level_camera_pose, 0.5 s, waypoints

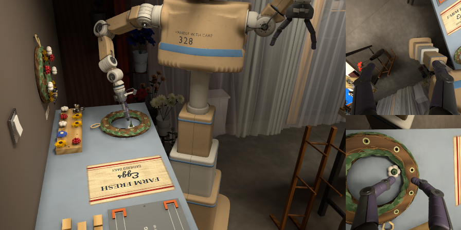R -225 781 1466, 28 94 -21, 6 -24 -97, 34, tips 0 -26 146, 0 25 146. L 459 276 1135, 0 100 0, -97 0 25, 126, tips 0 75 146, 0 -74 147. Base. Camera 1719, 1 46 89, 100 -3 0
R444695617528594479506476403034t500500500i500500500 L615569534500600500403500525126t500500500i500500500 B500500500

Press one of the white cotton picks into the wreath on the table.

R442695620551582474482481404034
